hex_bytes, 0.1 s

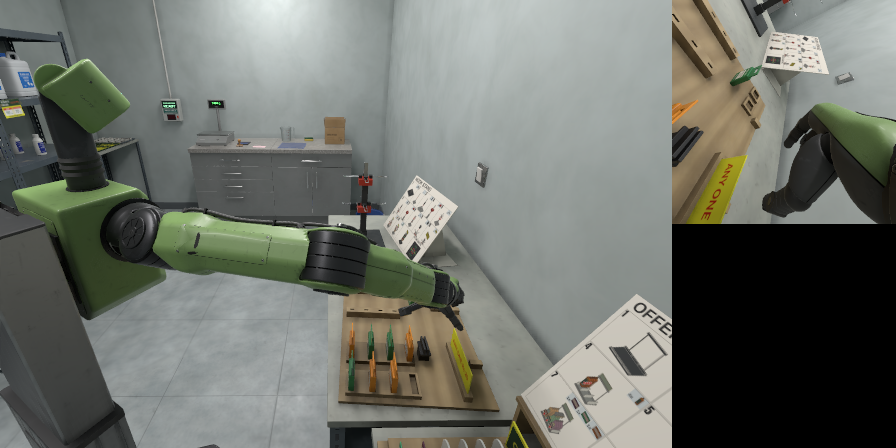R 311 558 683, 57 82 4, 12 -13 98, 44, tips 15 6 124, 15 87 125, 7 43 74, -10 41 66. Base. Camera 1579, 0 42 91, 100 -1 0

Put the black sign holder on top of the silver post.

9077FA8318428C179D8AD800800800800800800800800800800800800800800800
